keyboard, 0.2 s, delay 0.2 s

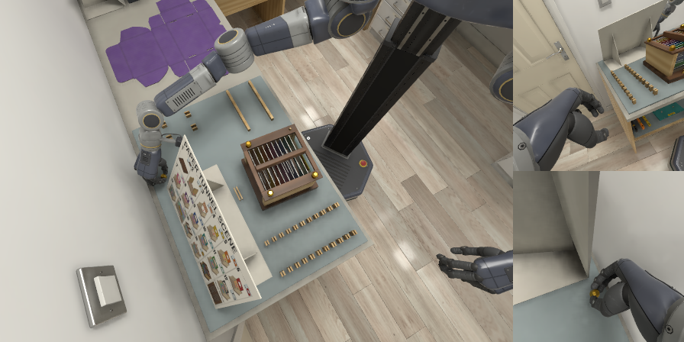R -334 777 253, 0 100 0, -39 0 -92, 11, tips 14 31 124, 23 56 125, 7 58 125, -9 40 59, -21 40 53. L 465 621 -5, -23 95 22, 87 10 48, 30, tips 14 -24 125, 23 -69 125, 6 -69 125, -10 -40 66, -21 -40 59. Base. Camera 813, -1 94 33, 100 1 0

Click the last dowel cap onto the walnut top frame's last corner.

R> d3 r38 w3 q1 x11 thumb 0 1 0 ring -1 1 0 L> a6 r17 w28 k3 e4 j1 x1
